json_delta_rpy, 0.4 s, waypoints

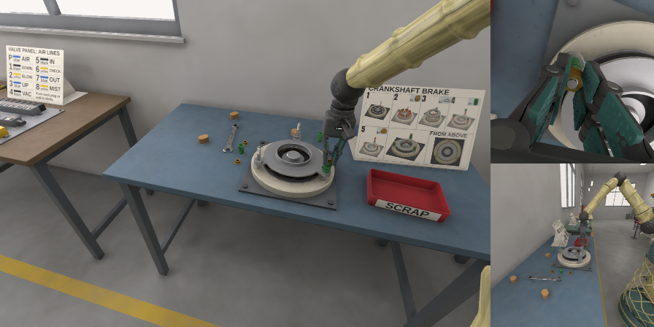R 654 -458 143, -1 -1 -100, 49 87 -1, 15. Base. Camera 133 -24 608, 75 -22 -62, -28 -96 0

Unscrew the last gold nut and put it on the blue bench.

{"arm": {"position": {"x": 0.2, "y": -0.3, "z": -0.3}, "rotation": {"roll": 0.9, "pitch": 0.0, "yaw": 49.3}, "grip": 0.00}}
